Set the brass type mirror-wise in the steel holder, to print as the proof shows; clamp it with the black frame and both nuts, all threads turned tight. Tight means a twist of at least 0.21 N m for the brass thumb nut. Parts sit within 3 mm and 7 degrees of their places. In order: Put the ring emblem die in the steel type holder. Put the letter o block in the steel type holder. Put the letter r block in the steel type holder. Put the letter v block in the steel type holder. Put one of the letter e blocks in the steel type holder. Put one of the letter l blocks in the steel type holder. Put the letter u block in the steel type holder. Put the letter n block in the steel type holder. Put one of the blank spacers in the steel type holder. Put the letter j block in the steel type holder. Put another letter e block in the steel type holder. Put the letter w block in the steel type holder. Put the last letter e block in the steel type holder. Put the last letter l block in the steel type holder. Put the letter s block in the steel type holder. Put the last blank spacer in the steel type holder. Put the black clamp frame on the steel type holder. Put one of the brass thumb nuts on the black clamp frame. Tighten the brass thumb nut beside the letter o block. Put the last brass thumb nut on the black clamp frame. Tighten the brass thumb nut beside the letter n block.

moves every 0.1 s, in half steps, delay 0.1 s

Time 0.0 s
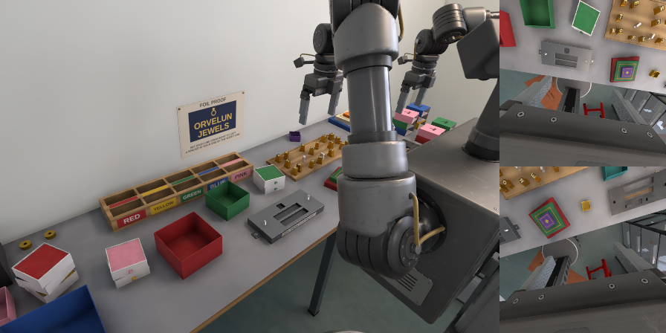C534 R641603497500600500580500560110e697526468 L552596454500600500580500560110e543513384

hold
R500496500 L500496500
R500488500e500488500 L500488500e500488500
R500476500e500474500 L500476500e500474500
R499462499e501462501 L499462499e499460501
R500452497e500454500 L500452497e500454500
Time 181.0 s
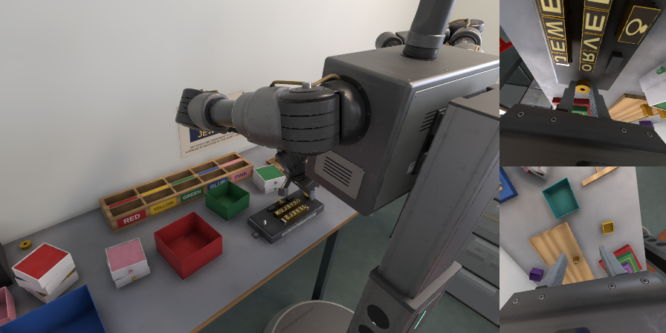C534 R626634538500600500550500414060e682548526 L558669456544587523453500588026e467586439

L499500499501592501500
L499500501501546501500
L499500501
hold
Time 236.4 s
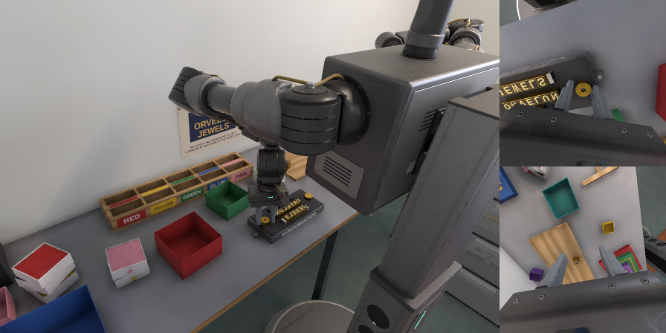C534 R626634538500600500550500414060e682548526 L519670423500600500405500467033e465575441

L500500500500368500500
L500500500500370500500
L500500500500370500500e501508496
L500500500500370500500
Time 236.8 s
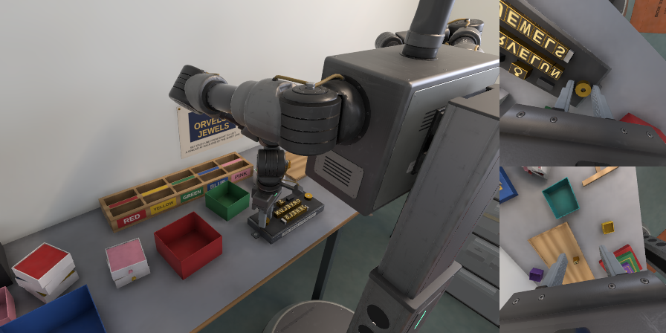C534 R626634538500600500550500414060e682548526 L518670423500600500464500407033e466574442

L501500499500370500500
L500500500500368500500
L500500500500372500500
L500498500500390500500
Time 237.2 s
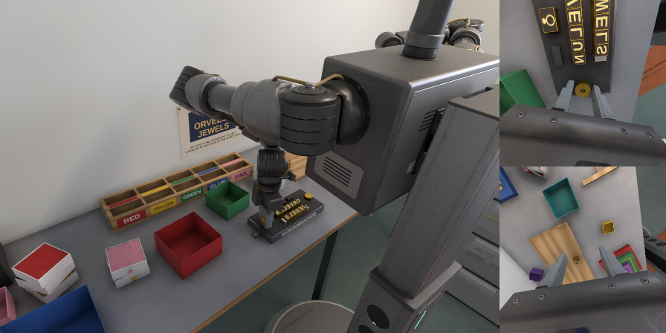C534 R626634538500600500550500414060e682548526 L518670423500600500556500417033e466574442

L500498500499416499487
L499500499499452499500
hold
hold
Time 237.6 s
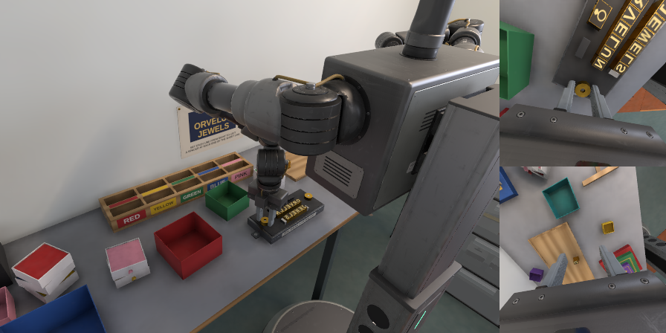C534 R626634538500600500550500414060e682548526 L519670423500600500583500445027e466574442

L500500500500504500500
L500500500500526500500
L500500500500556500493
L500500500501590501504
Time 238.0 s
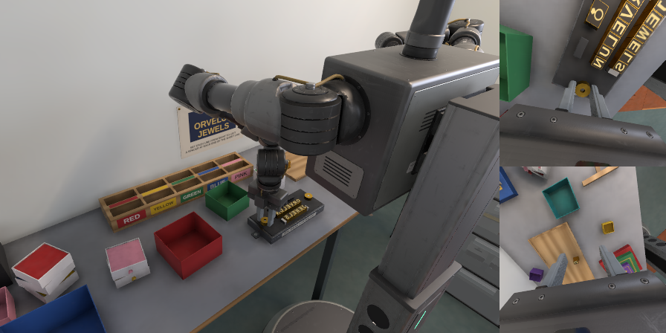C534 R626634538500600500550500414060e682548526 L519670423500600500578499437026e466574442

L500500500501614501500
L500500500500626500500e501508496
L500500500500628500500
L499500501500630500500
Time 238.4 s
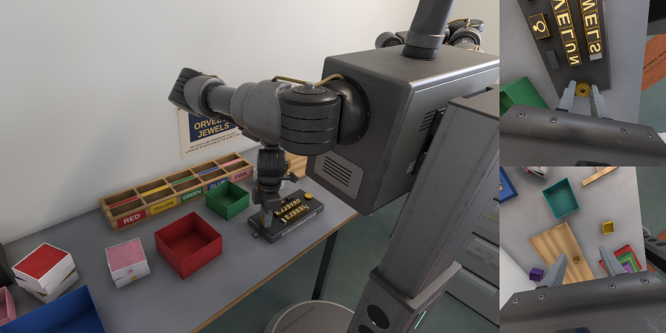C534 R626634538500600500550500414060e682548526 L519670422500600500504500400026e465576441

L499500501500630500500
L499500501500630500500e497510494
L499500501500630500500
L499500501501630499500
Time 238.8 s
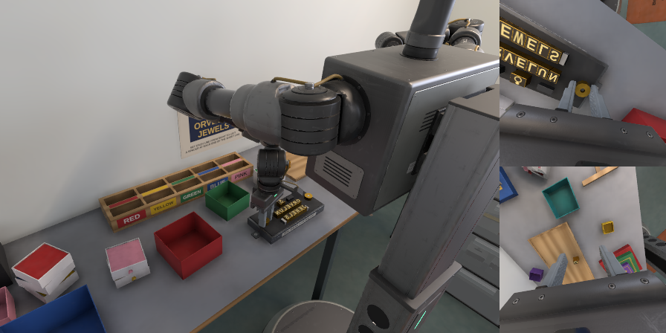C534 R626634538500600500550500414060e682548526 L519670422500600500434500424026e465578440

L500500503501630499500e497508492
L500500503501632499500
L500500503501632499500
L500500503501630499500
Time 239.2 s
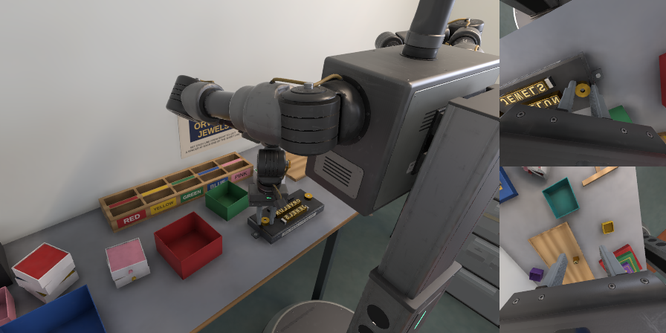C534 R626634538500600500550500414060e682548526 L518670422500600500400500501026e464579439

L501500504501630499500e501494501
L503500503501632499500e507484510
L503500503500630500500
L503500503500630500500
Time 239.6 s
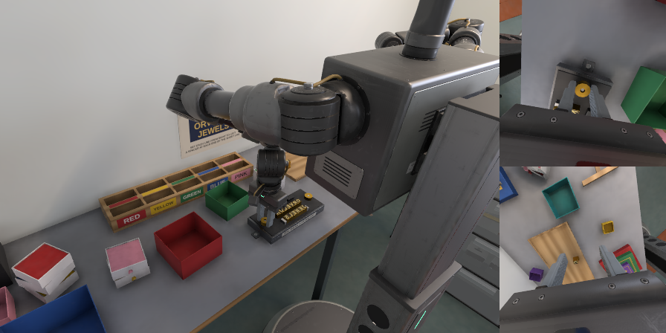C534 R625634538500600500550500414060e682548526 L518670422500600500436500577026e464579439

L503500503501630499500e494508492
L503500503500632497500
L504500501499630499500
L503500500500630500500e504492507
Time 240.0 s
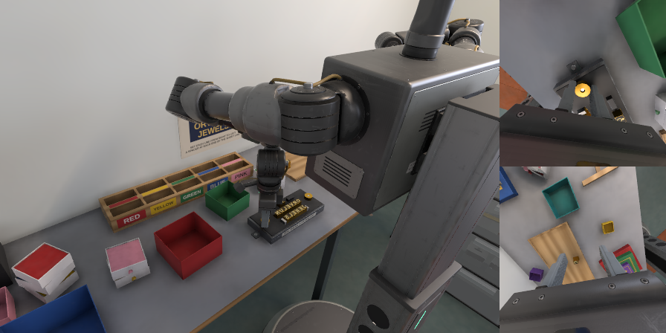C534 R626634538500600500550500414060e682548526 L518670423500600500517500599026e464580438

L503500500500628500500e506486511
L503500500499608499500
L503500500499584499500
L503500500500548500500
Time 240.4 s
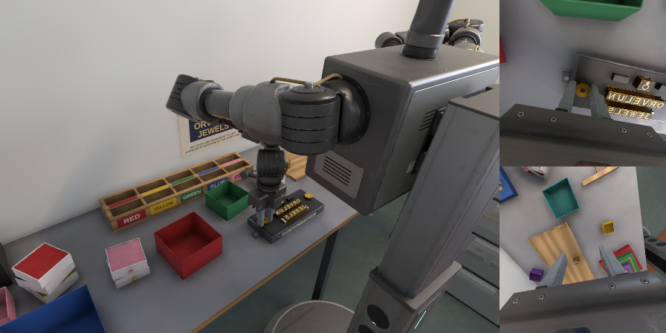C534 R626634538500600500550500414060e682548526 L518670423500600500584500554026e463579438

hold
L501500499500504500500
hold
hold
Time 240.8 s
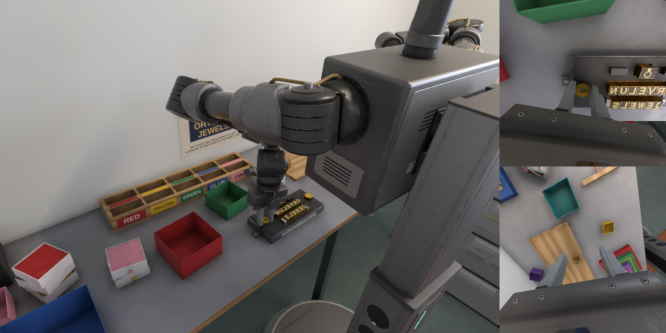C534 R626634539500600500550500414060e682548526 L518670423500600500589500545026e464580438

L501500499500500500510
L501500499500500500507
hold
hold
L500500500500484500500
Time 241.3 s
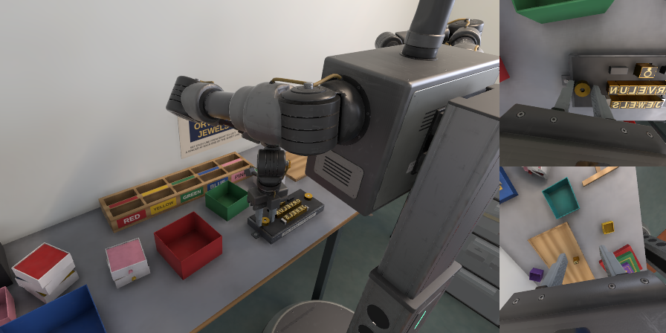C534 R626634538500600500550500414060e682548526 L519670423500600500589500545033e464580438

L500500500500460500500e501494504
L500500500500428500500
L500500500500398500500
L500500500500380500500e501488507
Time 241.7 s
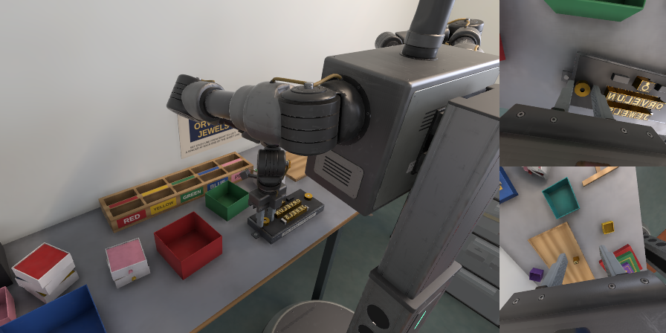C534 R626634538500600500550500414060e682548526 L519670423500600500570500571033e464579439

L500500500500372500500
L500500500500370500500
L500500500500368500500e503490506
L500500500500370500500
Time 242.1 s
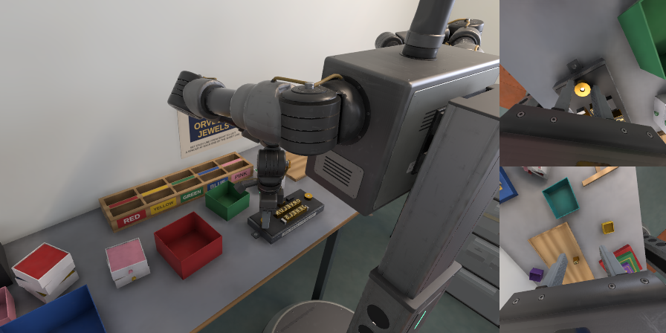C534 R626634538500600500550500414060e682548526 L519670423500600500483500598033e465577440

L500500500500368500500
L500500500500370500500e506488508
L500500500500368500500
L500498500500370500500e501502499
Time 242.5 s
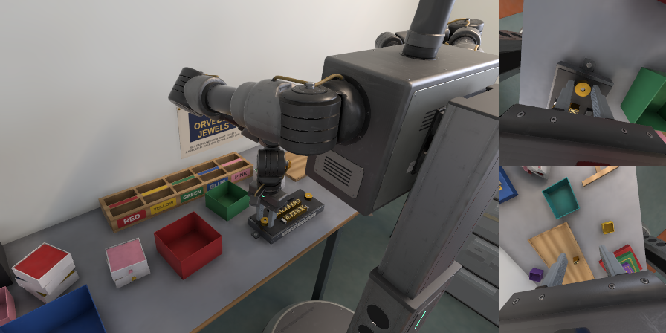C534 R626634538500600500550500414060e682548526 L518671423500600500419500559033e465575441

L501498499500370500500
L499500499500370500500
L499502499500370500500
L500500500500370500500
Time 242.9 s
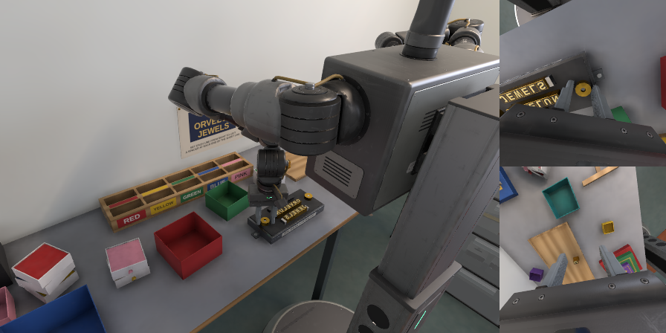C534 R626634538500600500550500414060e682548526 L518670423500600500403500477033e465575441

L500500500500370500500
L500500500500370500500e503506497
L500500500499370501500e499512496
L501500499500368500500
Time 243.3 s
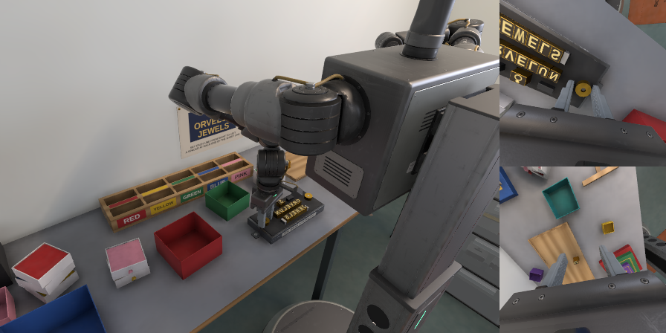C534 R626634539500600500550500414060e682548526 L518670423500600500454500411033e466575441

L500500500500370500500
L500500500500370500500
L500500500500370500500e507486510
L500500500500380500500
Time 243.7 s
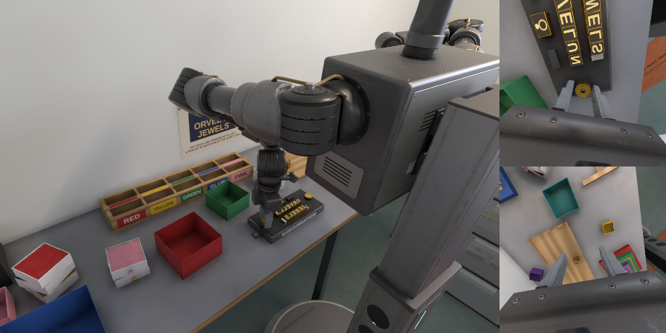C534 R626634538500600500550500414060e682548526 L519671423500600500548500412033e466575442

L500498500500402500500
L499498499500434500487
L499500499500466500500
hold
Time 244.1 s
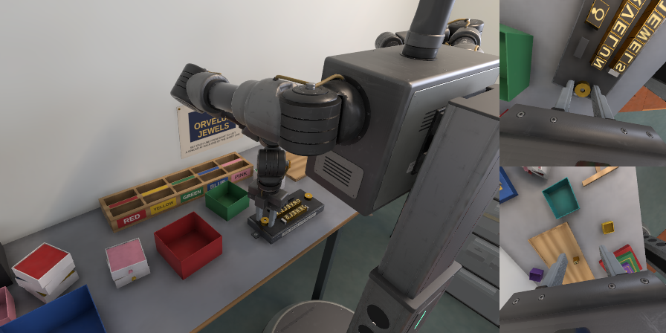C534 R626634538500600500550500414060e682548526 L518670423500600500583500444033e467574443

hold
L500500500
hold
L500500500500516500493
L500500500500540500504
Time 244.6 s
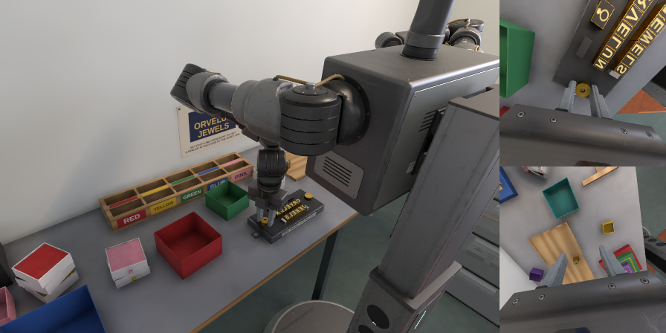C534 R626634538500600500550500414060e682548526 L518670423500600500583500444026e467574443

L500500500500572500500
L500500500500602500500
L500500500500622500500e496504496
L500500500500630500500
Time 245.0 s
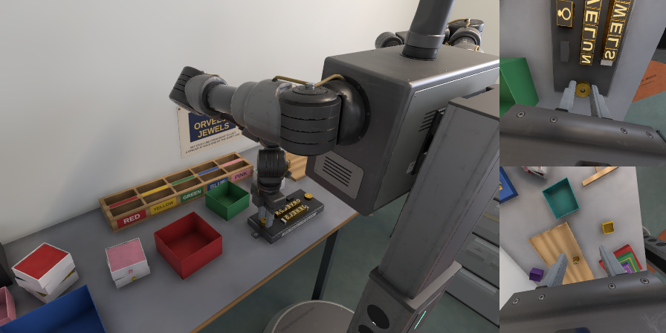C534 R626634538500600500550500414060e682548526 L519670423500600500537500407026e466575441

L500500500500632500500
L500500500500630500500
L500500500500628500500
L499500501500632500500e499508493
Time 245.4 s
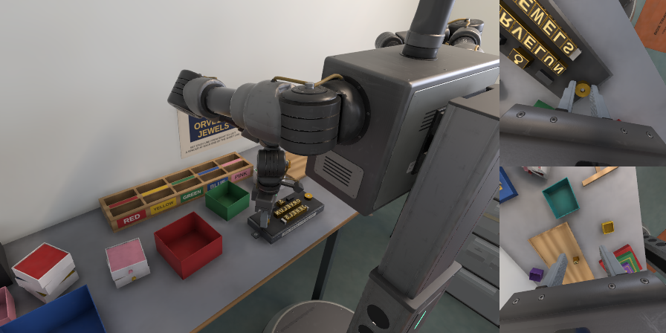C534 R626634538500600500550500414060e682548526 L519670422500600500463500407026e465577440

L499500501500632500500
L500500503500630500500
L500500503500632500500
L500500503501632501500e500506500
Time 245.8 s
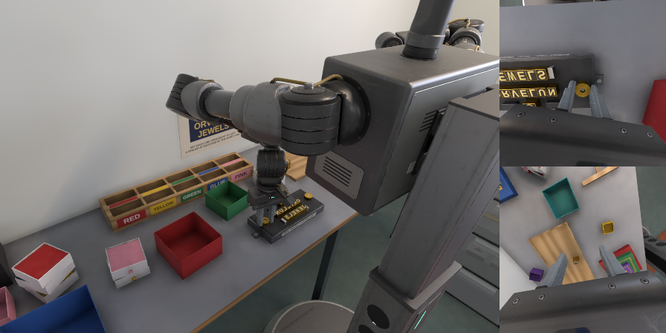C534 R626634538500600500550500414060e682548526 L518671422500600500402500479026e464579438

L500500503501632501500
L501500501500630500500
L501500501500630500500
L501500501501630499500e504492504
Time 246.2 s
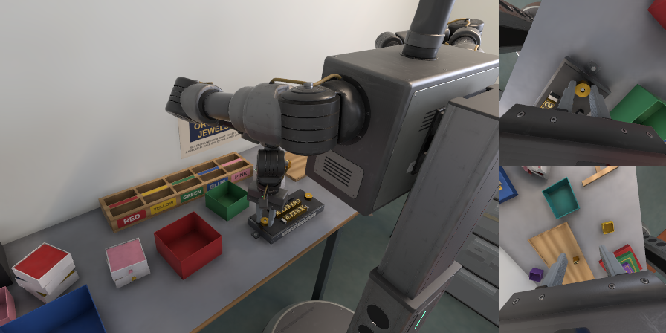C534 R626634538500600500550500414060e682548526 L518671422500600500421500561026e463581437

L501500501501630499500e507482510
L501500501500630500500
L501500501500632500500
L501500501500630500500
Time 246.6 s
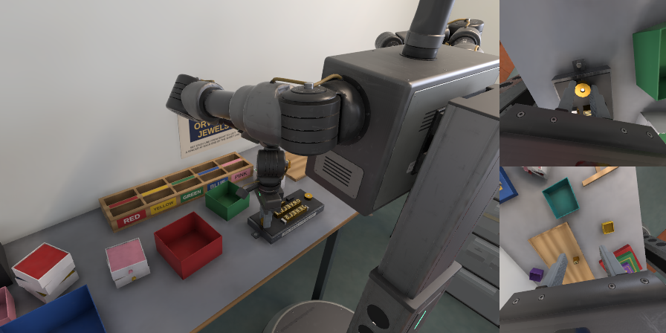C534 R626634538500600500550500414060e682548526 L518671422500600500495500600026e464580438

L501500501500630500500e496508496
L501500501500630500500
L503500500500620500500e496504499
L503500500500600500500e503490508
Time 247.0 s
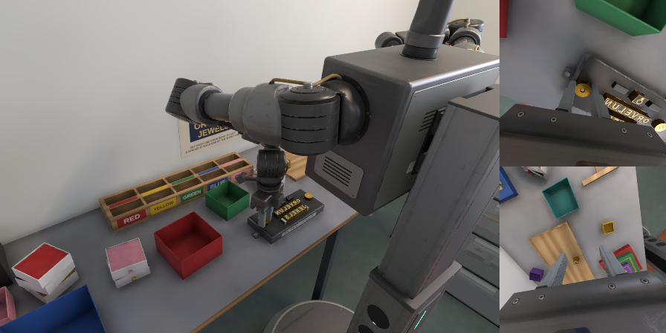C534 R626634538500600500550500414060e682548526 L518671423500600500565500576026e463581438

L503500500500566500500e504484513
L503500500500534500500
hold
hold
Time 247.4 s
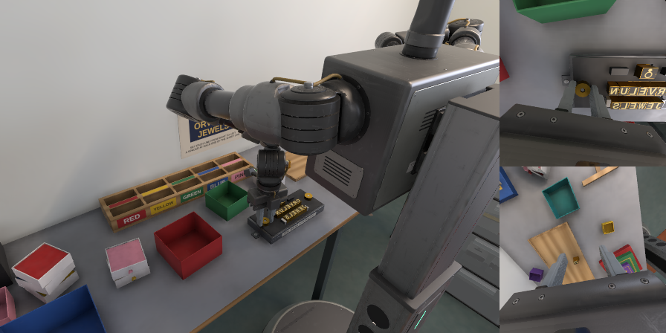C534 R626634538500600500550500414060e682548526 L518671423500600500589500546026e464579439

hold
L500500500
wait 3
L500500500500500500510
L500500500500500500507
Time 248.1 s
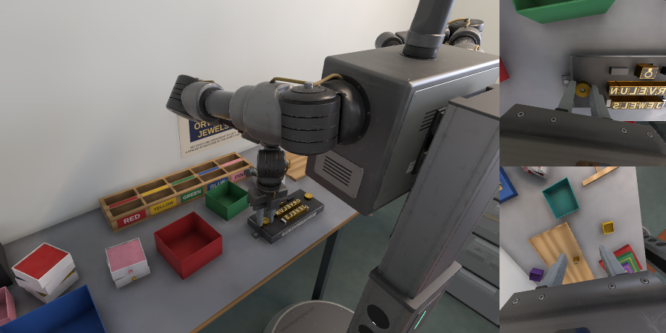C534 R626634538500600500550500414060e682548526 L518671423500600500589500545026e464579439

hold
hold
L500500500500490500500
L501500499500466500500
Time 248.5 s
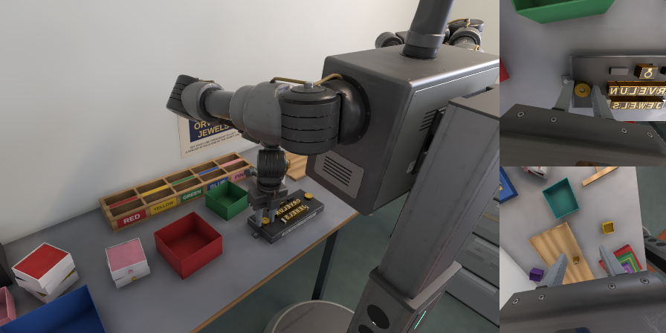C534 R626634538500600500550500414060e682548526 L518671423500600500589500545033e464579439

L501500499500434500500
L500500500500402500500
L500500500500382500500e500490506
L500500500500372500500
